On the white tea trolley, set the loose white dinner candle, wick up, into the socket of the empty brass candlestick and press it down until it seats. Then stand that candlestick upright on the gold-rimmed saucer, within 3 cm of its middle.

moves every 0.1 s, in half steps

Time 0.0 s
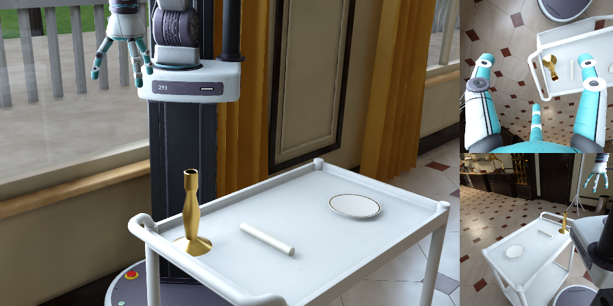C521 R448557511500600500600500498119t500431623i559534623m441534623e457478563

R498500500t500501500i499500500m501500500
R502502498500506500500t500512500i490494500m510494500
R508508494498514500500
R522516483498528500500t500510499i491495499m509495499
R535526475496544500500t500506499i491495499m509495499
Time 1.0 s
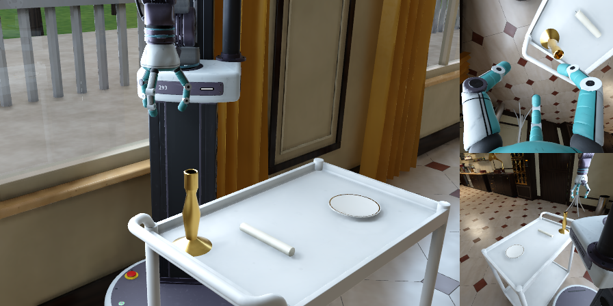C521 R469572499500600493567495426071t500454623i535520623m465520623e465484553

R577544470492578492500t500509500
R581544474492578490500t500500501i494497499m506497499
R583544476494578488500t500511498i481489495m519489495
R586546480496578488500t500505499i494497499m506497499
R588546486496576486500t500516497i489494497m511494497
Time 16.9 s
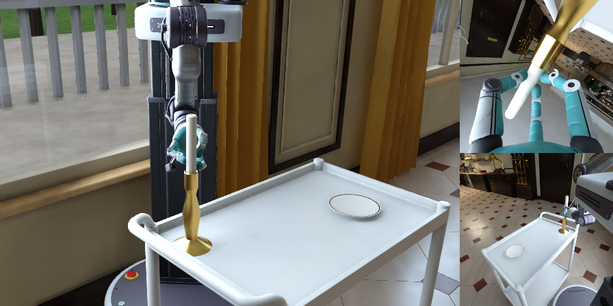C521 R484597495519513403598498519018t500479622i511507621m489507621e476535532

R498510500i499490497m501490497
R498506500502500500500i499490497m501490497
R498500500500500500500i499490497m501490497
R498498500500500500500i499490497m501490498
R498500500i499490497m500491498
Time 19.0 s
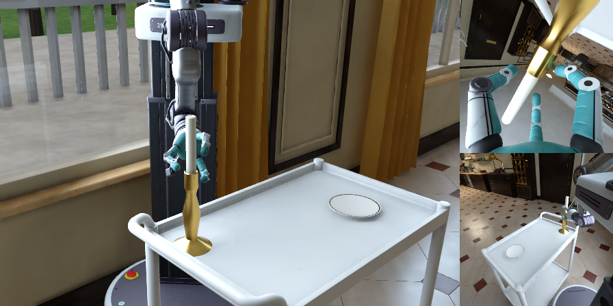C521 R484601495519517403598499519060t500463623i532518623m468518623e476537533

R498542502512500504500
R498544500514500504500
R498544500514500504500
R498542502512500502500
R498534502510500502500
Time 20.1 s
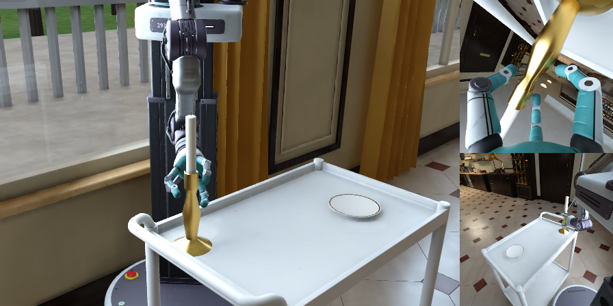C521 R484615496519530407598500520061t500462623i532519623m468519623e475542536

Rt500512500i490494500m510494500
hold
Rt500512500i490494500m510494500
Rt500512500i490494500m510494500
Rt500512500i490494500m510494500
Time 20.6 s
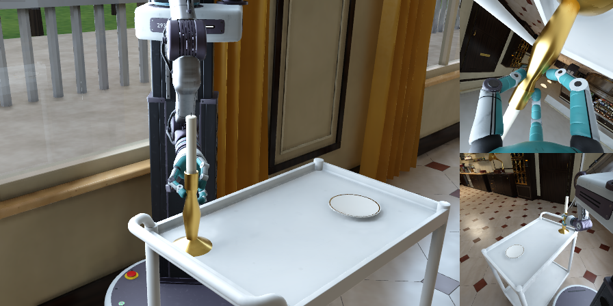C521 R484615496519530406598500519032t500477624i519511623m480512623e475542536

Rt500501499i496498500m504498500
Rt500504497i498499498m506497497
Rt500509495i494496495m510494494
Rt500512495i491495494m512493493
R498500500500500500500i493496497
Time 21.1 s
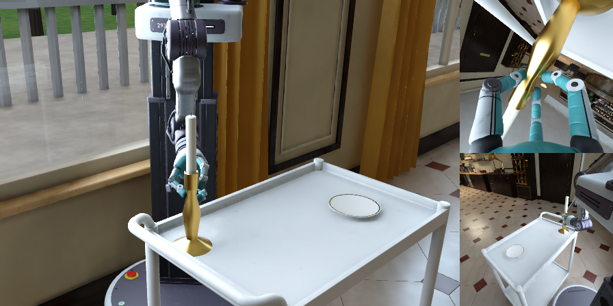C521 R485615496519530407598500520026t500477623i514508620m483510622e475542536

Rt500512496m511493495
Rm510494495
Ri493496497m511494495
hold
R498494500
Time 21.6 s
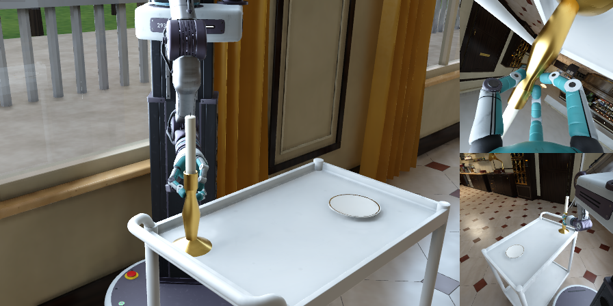C521 R484615496519530407598500520020t500476623i511506620m488507620e475542536

R498486500
R498474500
R498462502
R498460502
R498468502
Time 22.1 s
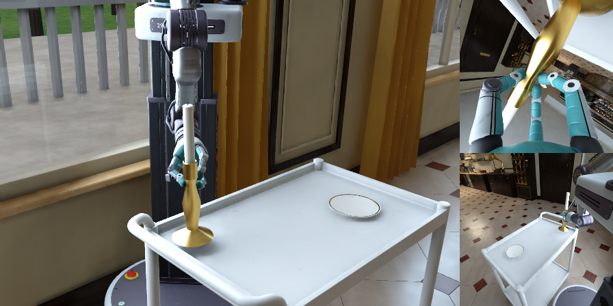C521 R484609496519531407598500520018t500476624i509505619m490506619e476536533

R498480502
hold
hold
hold
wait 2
R496500502
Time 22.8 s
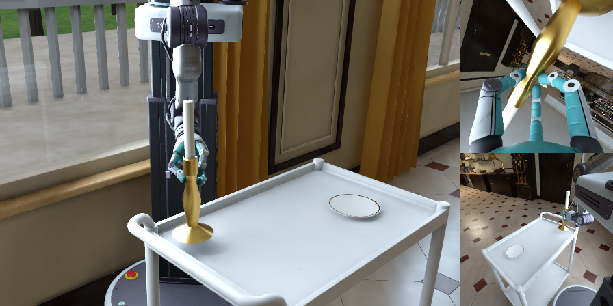C521 R485607496519530407598500520018t500476624i509505619m490506619e476535532

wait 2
R498496502
hold
R500496502
R506496502500498500500
R516496502498494500500
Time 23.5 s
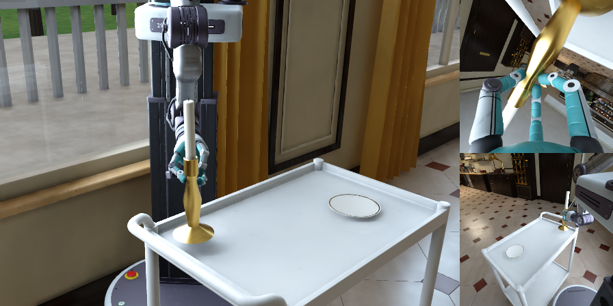C521 R485607496519531407598500520018t500476624i509505619m490506619e477535532

R530496501498490500500
R544494503500486500500
R562492504500482502500
R572490506500480502500
R580490510498478500500
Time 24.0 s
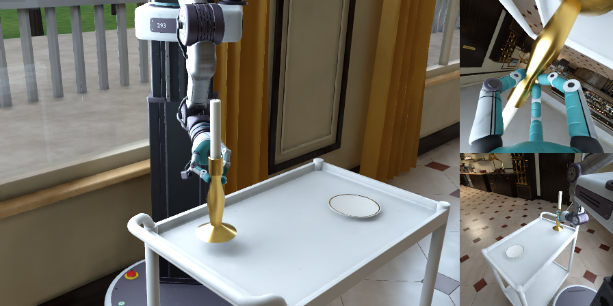C521 R497606496529530409595501531018t500476624i509505619m490506619e485533533

R584490514498476500500
R584492518500476500500
R585494522500476500500
R585496526498476500500
R585498532498476500500
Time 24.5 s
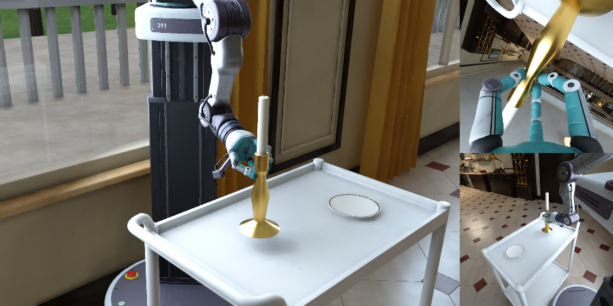C521 R520605500547530417587501550017t500476624i509505619m490506619e498531539

R585498536500476500500
R585498540500476502500
R583498544498476502500
R581500548498476500500
R581500552500476500500
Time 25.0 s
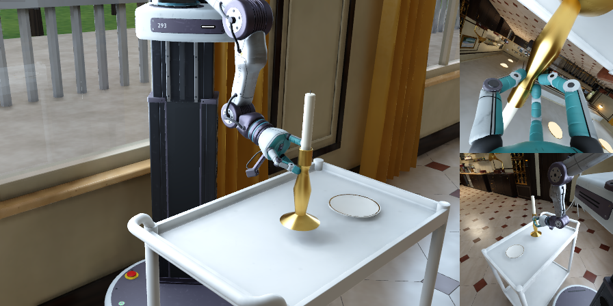C521 R545606511565530430572502569017t500476624i509505619m490506619e510531547

R579500556500476500500
R578500560498476500500
R570500558498478500500
R545496541498484500500
hold
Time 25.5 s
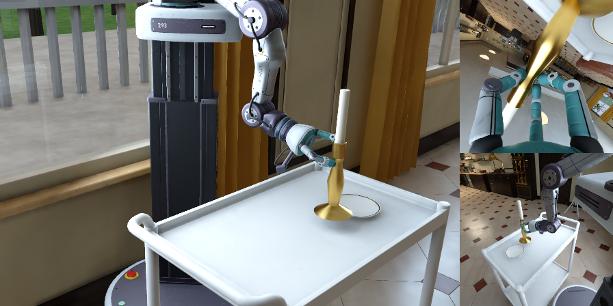C521 R563606525577530444558503581017t500477624i509505619m490506619e518532557

R500496504
hold
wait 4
R496496498
hold
hold
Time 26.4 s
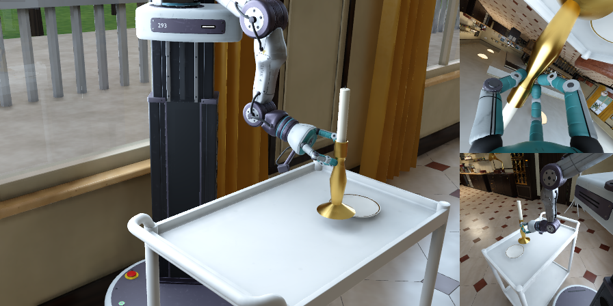C521 R564606526577530444558503582017t500477624i508505619m490506619e519532557

hold
R498496498
R498494498e504498498
Re504498494
R496496500e508498494
Re508500494
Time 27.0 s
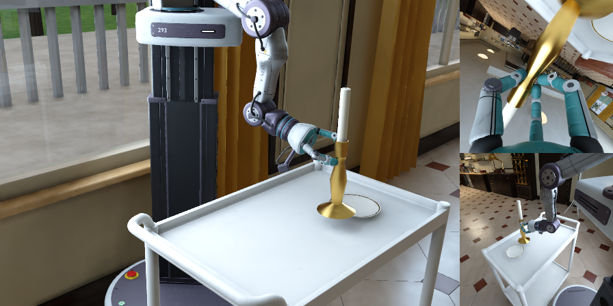C521 R564606526577530444558503582017t500477624i508505619m490506619e520531556

Re508500494
Re508500494
Re506502494
Re508502494
Re508500494
Re508500494
Re508500494
Re508500494
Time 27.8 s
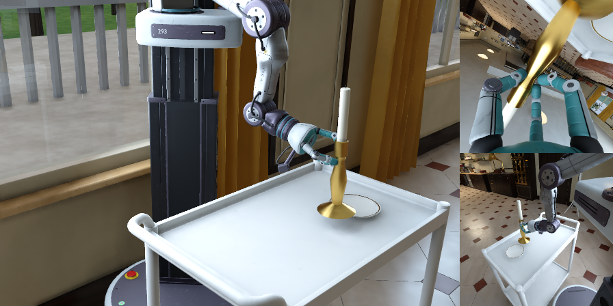C521 R564606526577530444558503582017t500477624i508505619m490506619e520531556

Re504500494
hold
Re510500492
Re506500494
Re506502496
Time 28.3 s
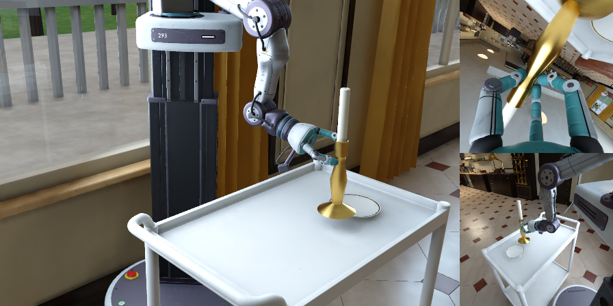C521 R564606526577530444558503582016t500477624i508505618m490506619e521531556

Re506500494
Re506500494
Re506500494
Re506500494
Re506500494
Re506500494
Re506500494
Re506500494
Re506500494
R496496500e504498496
Re506500494
Re504500494
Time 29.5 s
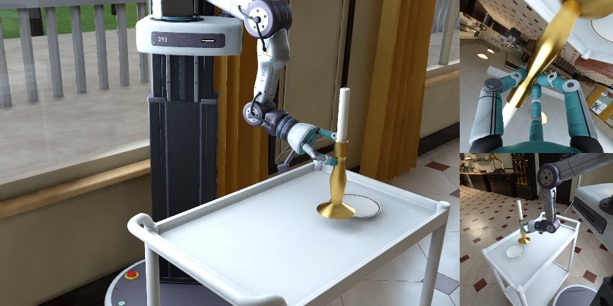C521 R564606526577530444558503582016t500477624i508505618m490506619e521531555

hold
hold
R502496506500498500500
R508500512500496500500
R519500522498492502500
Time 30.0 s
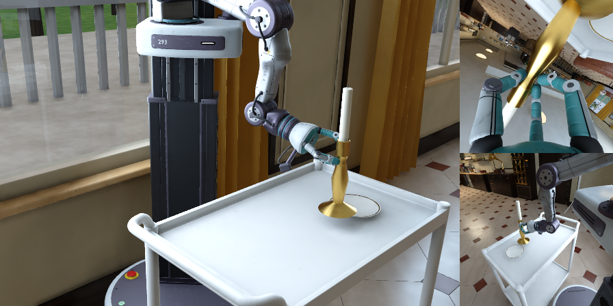C521 R566606527578531446556503583016t500477624i508505618m490506619e522531556

R529498533498488502500
R537498543500486502500
R541500549500484502500
R539504549498484502500
R535506547498486502500
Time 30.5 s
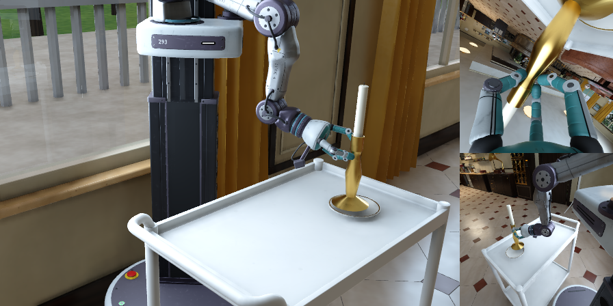C521 R576607539584532456545505589016t500477624i508505618m490506619e526531563

R529508539500488502500
R521508531500490502500
R513506524
R506502514498496500500
R502500506
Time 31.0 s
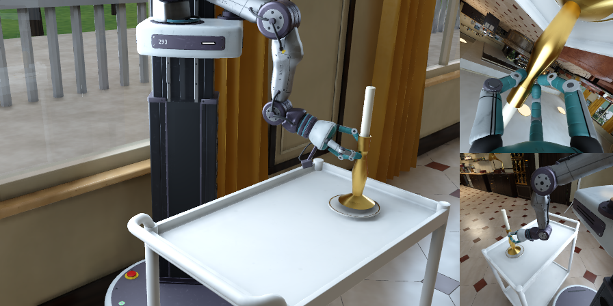C521 R581610546586533462539506592016t500477624i508505618m490506620e528533568

hold
R496498500500500500500
hold
hold
hold
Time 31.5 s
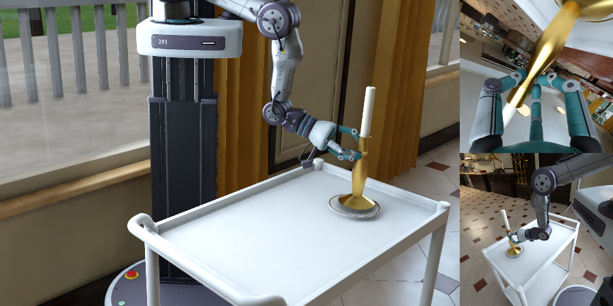C521 R581610546586533462538506592016t500477624i508505618m490506620e528533568

R498498500
R496502500
R496506500
R496506500498500500500
R496506500
R496506498
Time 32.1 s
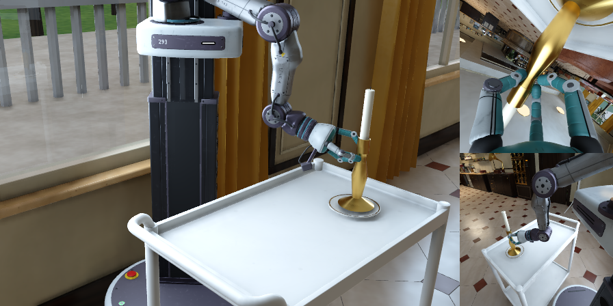C521 R581612546586533462538507592016t500477624i508505618m490506620e528535568

R498506498
R498506500
R496508500
R498496498
R500490498t500507498i502501502m500500501
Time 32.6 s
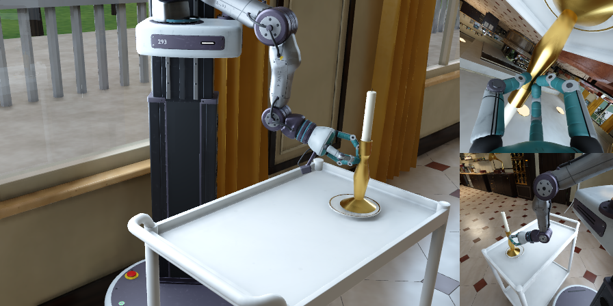C521 R581614546586533462538507592008t500485621i507504618m492505618e527537569

Rt500501501i504502503m497502503
hold
Rt500502500i500500501m500500501
Rt500503499i497498499m502499500
R498502500
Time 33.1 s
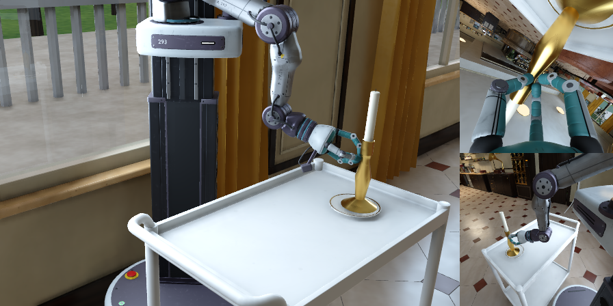C521 R581612546586533462538507592007t500489621i508505620m492505620e528536569

Rt500496501i504502501m496503502
Rt500487502i513507503m487508503
R498498498t500483503i516509504m484509504
Ri512507502m485509502
Rm488507502
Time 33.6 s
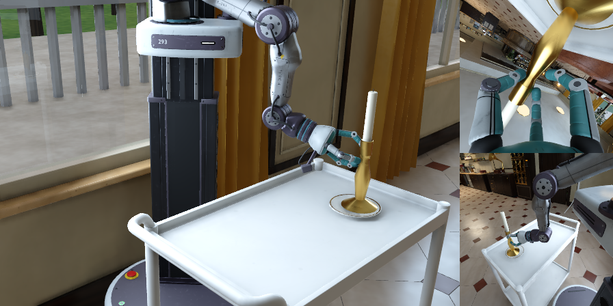C521 R581613546586533462538507592032t500476623i519511623m481511623e528536569

Rm494503500
Rm499500500
Rm502499500
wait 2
R490496502t500491500i509505500m493504500
R482492506t500485500i513508500m488507500
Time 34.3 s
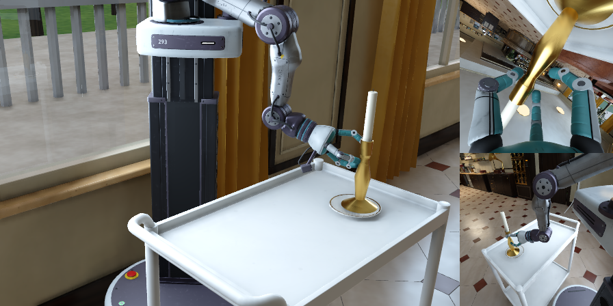C521 R580613546586533462538507592046t500470624i525515623m474515623e528536568

R468486513
R456482517502500502500
R449474521504500508500
R443470525506500514500
R441466526508500518500
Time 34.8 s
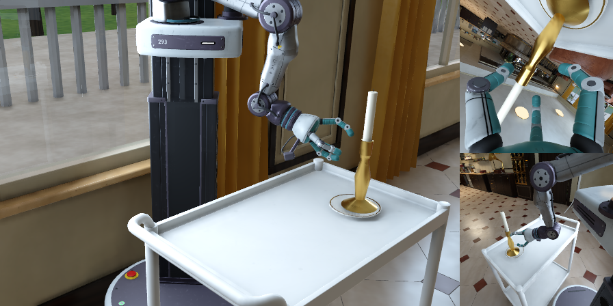C521 R569607552584539463538507592071t500457623i536521623m464521623e530528568

R445464523511500520500
R456470519508500518500
R470482513504500512500
R484490504502500506500
R494496500
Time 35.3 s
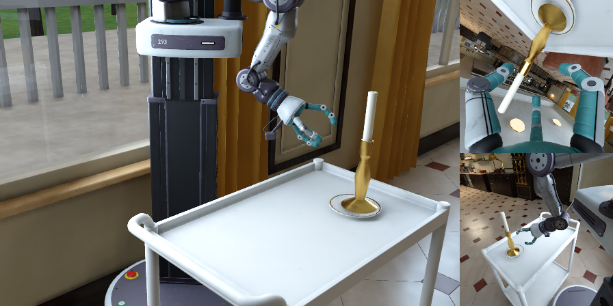C521 R559602556578552465537506593071t500457623i537521623m464521623e531517567

hold
hold
hold
hold
R498500498
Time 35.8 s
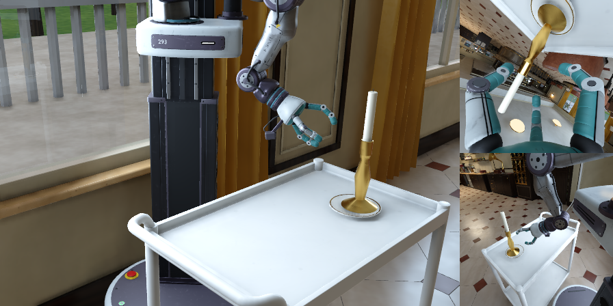C521 R559601556578552466537506593071t500457623i537521623m464521623e531517567

hold
hold
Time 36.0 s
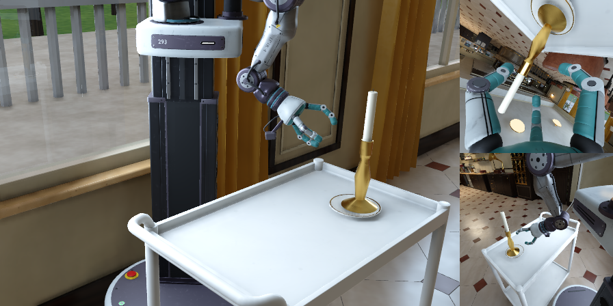C521 R559602556578552466537506593071t500457623i537521623m464521623e531517567

hold
hold
hold
hold
hold
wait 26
done
